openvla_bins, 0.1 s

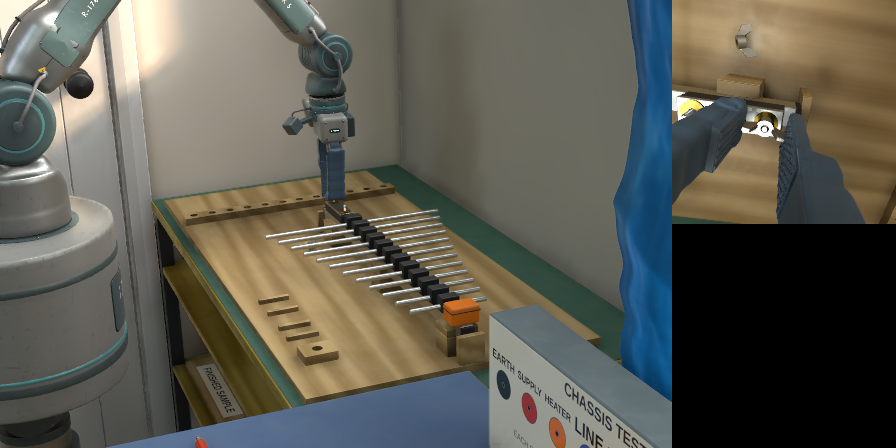R -9 -61 2016, 4 95 32, -20 -31 93, 30. Base. Camera 707, -5 -94 -33

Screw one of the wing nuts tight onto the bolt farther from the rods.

130 128 127 131 167 141 59 128 128 128
